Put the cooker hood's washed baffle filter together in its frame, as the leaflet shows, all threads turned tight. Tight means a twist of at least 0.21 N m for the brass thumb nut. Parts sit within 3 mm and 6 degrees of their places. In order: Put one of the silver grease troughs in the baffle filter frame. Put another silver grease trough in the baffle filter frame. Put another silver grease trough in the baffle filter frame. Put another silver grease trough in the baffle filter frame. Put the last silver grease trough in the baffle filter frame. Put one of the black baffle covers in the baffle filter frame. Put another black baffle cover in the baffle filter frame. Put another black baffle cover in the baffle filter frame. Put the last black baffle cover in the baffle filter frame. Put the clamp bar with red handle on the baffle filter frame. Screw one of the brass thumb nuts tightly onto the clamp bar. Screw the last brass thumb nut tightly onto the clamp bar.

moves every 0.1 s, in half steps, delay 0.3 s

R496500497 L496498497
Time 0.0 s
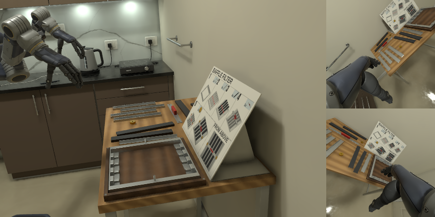C520 R406560490500600500600500495096t515488623i521606624m504606625r487607622l472604602e340551536 L377552600500600500400500505096t515512623i521394624m504394625r487393622l472396602e312541657

hold
Li501500500r500511501l500502501
R499498498 Li502500500m501500500r500542494l502524507
Lm502500500r502564467l506554496
Li502500500r503553448l507562468
Lr502525453l504539454
Ll502513465
Ll501500485
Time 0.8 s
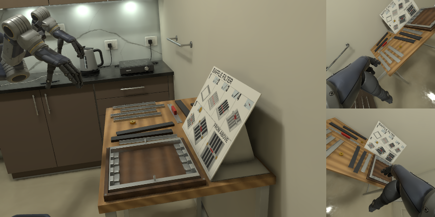C520 R406560490500600500600500495096t515488623i521606624m504606625r487607622l472604602e340551536 L377552600500600500400500505096t515512623i523394624m505394625r488448604l476435606e312541657

Lr500499497l501500497
Lr500500498l501500498 B502499501
Ll500500498 B507495502
B514491504
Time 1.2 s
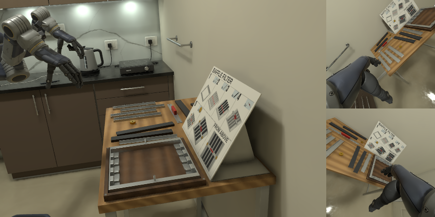C520 R406560490500600500600500495096t515488623i521606624m504606625r487607622l472604602e340551536 L377552600500600500400500505096t515512623i524395624m506394625r490460568l479462563e312541657

L504500494l500500498 B522486507
B529482510
B535478511
B541474513
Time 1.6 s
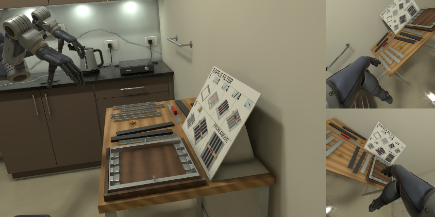C520 R410560488500600500600500496096t515488623i521606624m504606625r487607622l472604602e346551533 L380552599500600500400500504096t515512623i524395624m506394625r490460566l479461561e317541653

B546471515
B550469516
B553467516
B555465518
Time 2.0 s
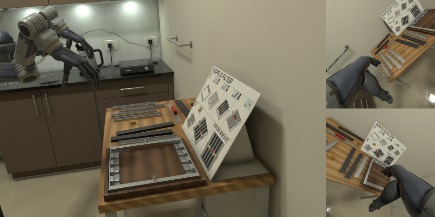C520 R431560481500600500600500501096t515488623i521606624m504606625r487607622l472604602e363551524 L396552590500600500400500499096t515512623i524395624m506394625r490460566l479461560e329541643

B557464519
B558464518
B558464518
B557465518
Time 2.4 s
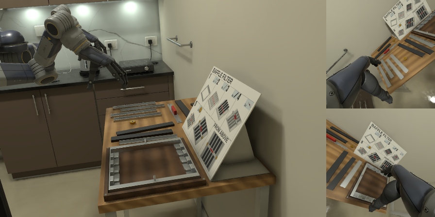C520 R458560474500600500600500506096t515488623i521606624m504606625r487607622l472604602e387551512 L417552580500600500400500494096t515512623i524395624m506394625r490460566l479461560e347541630

B555466518
B552468517
R495498498 B548470515
B543473513
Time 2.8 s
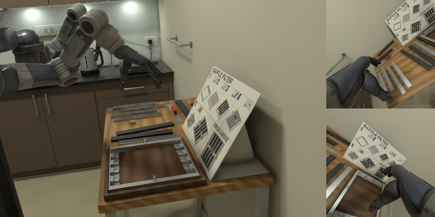C520 R486560467500600500599500512096t515488623i521606624m504606625r487607622l472604602e412551502 L439552572500600500401500488096t515512623i524395624m506394625r490460566l479461560e366541617

B538476512
B532479511
B525484509
B518488506
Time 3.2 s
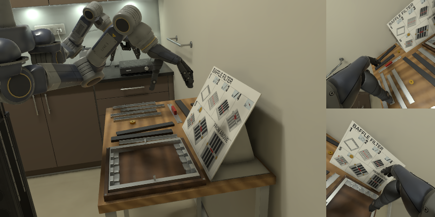C520 R505560464500600500599500515096t515488623i521606624m504606625r487607622l472604602e433551495 L455552566500600500401500485096t515512623i524395624m506394625r490460566l479461560e381541608

B511493503
B505497501
hold
hold
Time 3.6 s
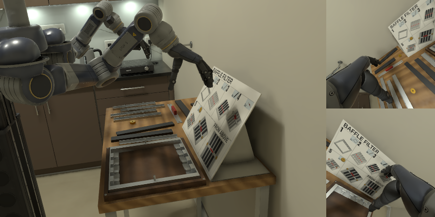C520 R517560462500600500598500518096t515488623i521606624m504606625r487607622l472604602e442551492 L464552563500600500402500482096t515512623i524395624m506394625r490460566l479461560e388541604

hold
hold
hold
hold
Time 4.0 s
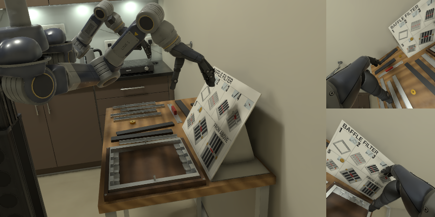C520 R517560462500600500598500518096t515488623i521606624m504606625r487607622l472604602e442551492 L464552564500600500402500482096t515512623i524395624m506394625r490460566l479461560e388541604

hold
hold
R496498491 L496498497500504500500t500492501i500511501m500508500
R493500481 L499498498500508500500t500488501i500515501m500512500
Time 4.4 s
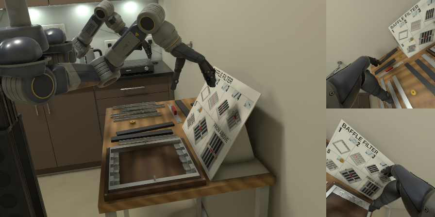C520 R517560462500600500598500518096t515488623i521606624m504606625r487607622l472604602e442551492 L464552563500600500402500482096t515512623i524395624m506394625r490460566l479461560e388541604

R484500457 L497500499500520500500t500488501i500514500m500512500
R473500429 L494506501500534500500t500488500i500511500m500512500
R461498401e532474484 L490524503500548500500t500487500i500512500m500512500
R453498383e527432487 L489546505500560500500t500487500i500513500m500512500
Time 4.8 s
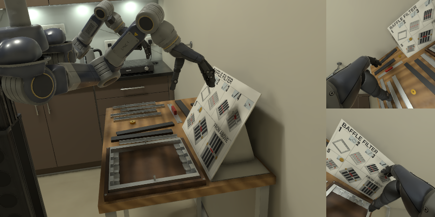C520 R516560459500600500598500518096t515488623i521606624m504606625r487607622l472604602e444551491 L464552564500600500401500487083t515503624i524407626m506403625r490460566l479461560e388543604

R449498376e534410479 L489568505500566500500t500488500i500512500m500512500
R448500372e545404461 L489580505502568499500t500489500i500512500m500512500
R449500369e552400442 L490584507502568499500t500490500i500512500m500512500
R450500369e564420421 L490586507500568500500t500491500i500512500m500512500
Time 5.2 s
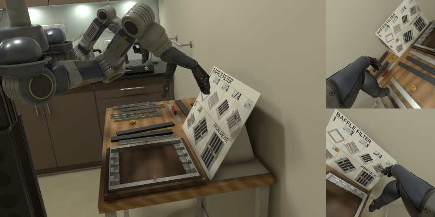C520 R508560437500600500598500518096t515488623i521606624m504606625r487607622l472604602e451538487 L463560565499600500404499527054t515488624i524422625m506417625r490460566l479461560e386560602

R450500369e573446403 L489586505500568500500t500491500i500511500m500512500
R449500369e572460386 L489584505502568499500t500490500i500506500m500511500e507538483
R449500371e563466377 L490584507502566499500t500489500i500504500m500505500e502512495
R450500377e556484371 L489584505502562499500t500500499l500500499e504504498
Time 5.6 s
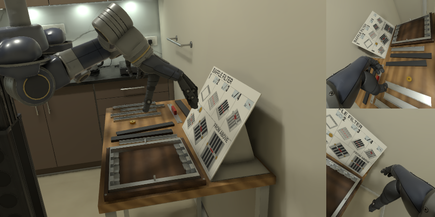C520 R496560409500600500598500518096t515488623i521606624m504606625r487607622l472604602e465521470 L461579567499600499430500571027t515477624i524436626m506432626r490460566l479461560e385575596

R457500396e540496385 L491584504502548499500t501493497i499505498m500505498r500499499l500499498e507516492
R467500418e521496410 L495584503499534498500t500497500i500501500m500502500r500499500l500500499e507526486
R478500450 L497582504500520500500t501492499i499504499m500504499r500500499l501500499
R489498477 L498578501t501484495i499507497m500506497r500500497l501500498
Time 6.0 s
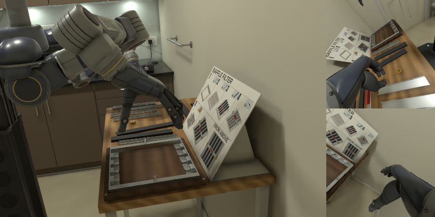C520 R485560382500600500598500518096t515488623i521606624m504606625r487607622l472604602e476516443 L459598568500600500471500596013t515469624i524442626m506439626r490460566l478461560e386579595

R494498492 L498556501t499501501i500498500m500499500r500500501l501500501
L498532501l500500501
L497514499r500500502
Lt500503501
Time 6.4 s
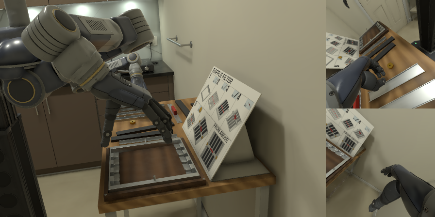C520 R482560372500600500598500518096t515488623i521606624m504606625r487607622l472604602e478515434 L459616569499600500483500598000t516457621i523447623m506446623r490460564l479461558e385585591

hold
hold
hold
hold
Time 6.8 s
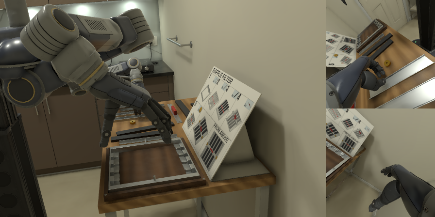C520 R482560372500600500598500518096t515488623i521606624m504606625r487607622l472604602e478515434 L458619569500600500483500598008t515465624i523442625m506441625r490460566l479461559e384586590

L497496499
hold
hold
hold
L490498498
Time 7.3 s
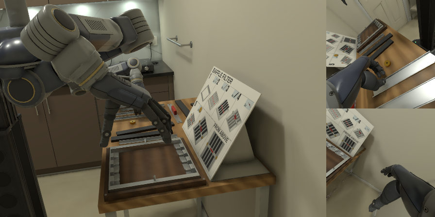C520 R482560372500600500598500518096t515488623i521606624m504606625r487607622l472604602e478515434 L458619569500600500482500598008t515464624i523442625m506441625r490460566l479461559e384586590

L478498495
L460500490499502498500e466506490
L447500487
L455500490500500500500
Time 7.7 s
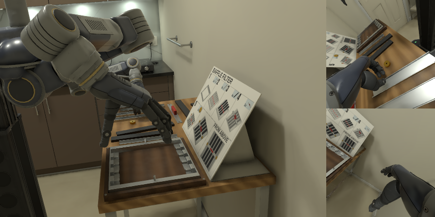C520 R482560372500600500598500518096t515488623i521606624m504606625r487607622l472604602e478515434 L455619568500600500483500598008t515464624i523442625m506441625r490460566l479461559e382587589

L473502495
L488516497
L496530500
R497500499 L498530501
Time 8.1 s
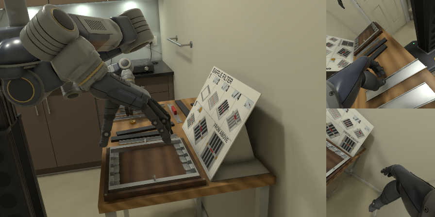C520 R481560372500600500598500518096t515488623i521606624m504606625r487607622l472604602e478515434 L448619567501600500483500599008t515464624i523442625m506441625r490460566l479461559e374589586

L497522499
hold
L499502498
hold
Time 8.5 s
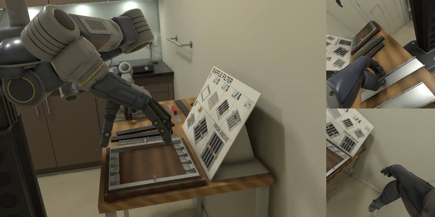C520 R482560372500600500598500518096t515488623i521606624m504606625r487607622l472604602e478515434 L447625567500600500483500599008t515464624i523442625m506441625r490460566l479461559e373591584

hold
Lt500495500i500503500m500503500
Li500504500m500504500
Lt500494500i500504500m500504500
Lt500494499i500505500m500504500
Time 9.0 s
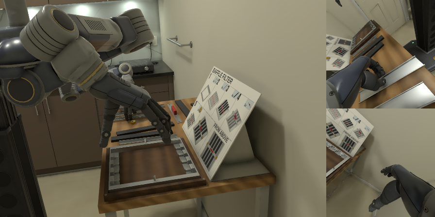C520 R482560372500600500598500518096t515488623i521606624m504606625r487607622l472604602e478515434 L447625567500600500483500599006t515464625i524443625m506443625r490460566l479461559e373591584

Li500501499m500501499
Lt501491496i499504498m500503498r500500498l500499498
Lt502485494i498506497m500506497r500500497l501500497
Lt502484493i498507497m500507496l501499497
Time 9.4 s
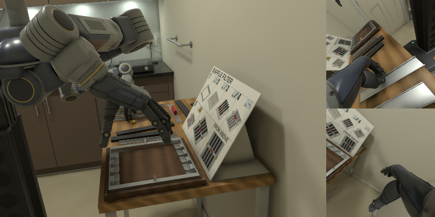C520 R482560372500600500598500518096t515488623i521606624m504606625r487607622l472604602e478515434 L447625567500600500483500599000t515460625i524446626m506445625r490460566l479461559e374591584

Lr500500497l501499497
Li499507497r500500497
Ll500500498
Lr500500497l500500498
hold
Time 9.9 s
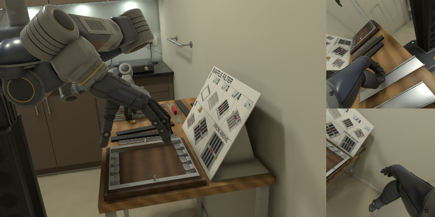C520 R482560372500600500598500518096t515488623i521606624m504606625r487607622l472604602e478515434 L447626567500600500483500599000t515458623i523446625m507446624r490460562l479460556e373591584

L497498499t501486495r500499497l500499498
L497488499
L497474499
L500450496r500499498l500499498e508480521
L502434490e511470528
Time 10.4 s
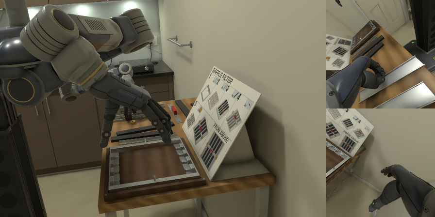C520 R482560372500600500598500518096t515488623i521606624m504606625r487607622l472604602e478515434 L447625567500600500483500599000t515458624i524446625m507446624r490459558l478459553e374591584

L507434472e514458533
L515446448r499498499e522462532
L524468420e537486518
L530488397e554506505
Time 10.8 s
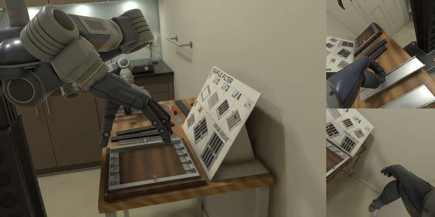C520 R482560372500600500598500518096t515488623i521606624m504606625r487607622l472604602e478515434 L448612564500600500483500599000t515458624i524446625m507446624r490458556l478458551e375585589

L535496383e567510501
L537498378e581514492
L539500377e592520483
L539500377
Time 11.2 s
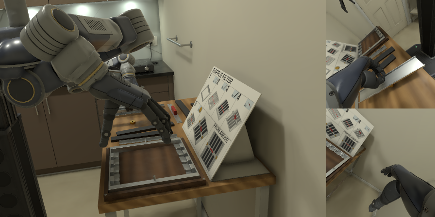C520 R482560372500600500598500518096t515488623i521606624m504606625r487607622l472604602e478515434 L454608546500600500483500599000t515458624i524446625m507446624r489457556l478458551e387584592

L538498375
R497498499 L538498375
L539500377e608490457
L538500380e606484449
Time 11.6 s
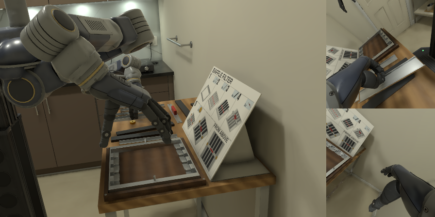C520 R482560372500600500598500518096t515488623i521606624m504606625r487607622l472604602e478515434 L462608519499600500483499599000t515458624i524446625m507446624r489457556l478458551e409586587

L535500388e596486441
L532500400e580488440
L525508428e552494451
L516516455e527502467
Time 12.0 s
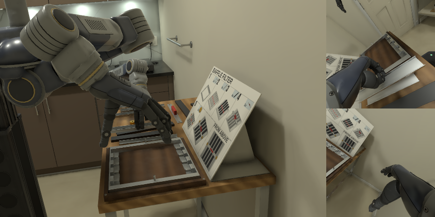C520 R482560372500600500598500518096t515488623i521606624m504606625r487607622l472604602e478515434 L471608492499600501483499599000t515458624i524446625m507446624r489457556l478458551e432583576

L508518479
L502514495
L500508500
hold
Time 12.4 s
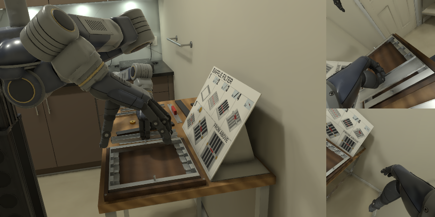C520 R482560372500600500598500518096t515488623i521606624m504606625r487607622l472604602e478515434 L475611477500600500483500599000t515458624i524446625m507446624r489457556l478458551e440583568

L498500501
hold
L496500502
hold
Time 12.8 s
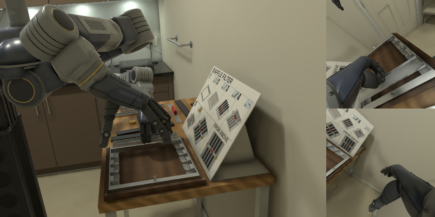C520 R482560372500600500598500518096t515488623i521606624m504606625r487607622l472604602e478515434 L476612477500600500483500599000t515458624i524446625m507446624r489457556l478458551e439583568

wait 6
L499514503503500501500
L499530503505500502500
L498532501
L498524501
L496514506
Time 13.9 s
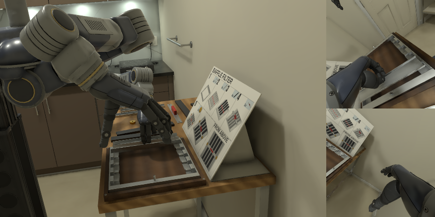C520 R482560372500600500598500518096t515488623i521606624m504606625r487607622l472604602e478515434 L476615477500600501483498599000t515458624i524446625m507446624r489457556l478458551e439584567

L496508511
L497510508
L497514504
L498512501
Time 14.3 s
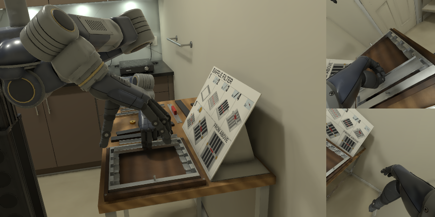C520 R482560372500600500598500518096t515488623i521606624m504606625r487607622l472604602e478515434 L476620478499600502483497599000t515458624i524446625m507446624r489457556l478458551e437587568

L497508499
hold
hold
Lt502489495i499505498m499505498
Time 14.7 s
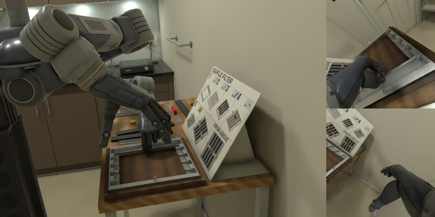C520 R482560372500600500598500518096t515488623i521606624m504606625r487607622l472604602e478515434 L476623478499600502483498598000t515458624i524446625m507446624r489457556l478458551e436588568

L498500501t501496499i500502500m500502500
Lt500501500i500499500m500499500
Lt500502500i500498500m500498500
Lt500502500i500497500m500497500
Li500498500m500498500
L498498501i500499500
L498488501t500502500i500501499m500501499
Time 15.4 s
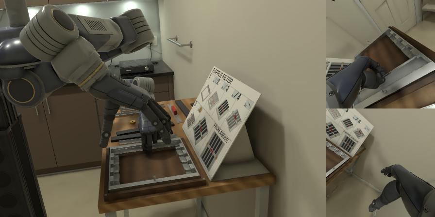C520 R482560372500600500598500518096t515488623i521606624m504606625r487607622l472604602e478515434 L476623478499600502483498599001t515460624i524444625m507444624r489457556l478458551e436588568

L498472501i500501500e511484504
L496452506t500503500m500500501r500502504l500502504e515474508
L493440514i500499501m500499501r500501504l500501503e513474514
L489456541t500503501r500502507l501502506e489486528
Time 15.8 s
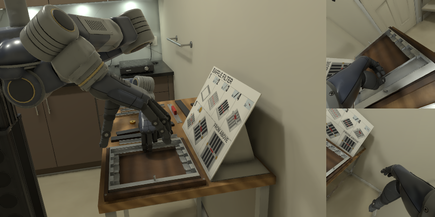C520 R482560372500600500598500518096t515488623i521606624m504606625r487607622l472604602e478515434 L476620478499600502483497599003t515461624i524443624m507443624r489457556l478458551e437586568

L482478569r500500504e458502542
L476492598i500499500r500500504l500500503e427510557
L469498621500498500500r500500502l500500502e405512561
L467500631r500500502e394512557
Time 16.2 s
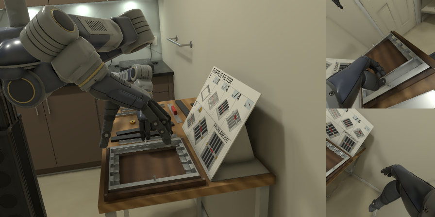C520 R482560372500600500598500518096t515488623i521606624m504606625r487607622l472604602e478515434 L474611487500600502483498598007t515464624i524443625m507442625r490459562l478460556e434583574

L466500634500500500500e394508546
L467500635r500500501l501500501e396502537
L467500635r500501501e404496526
L469500635498500501500e413492517
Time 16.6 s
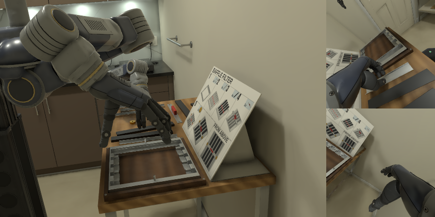C520 R481560372500600500598500518096t515488623i521606624m504606625r487607622l472604602e478515434 L467611515500600502482499598008t515465625i524442625m507442625r490459564l478460558e411586587

L469500635l500501501e425488514
L467500635m500499500r500500501e437484512
L467500635e450480511
L470500632e463476511
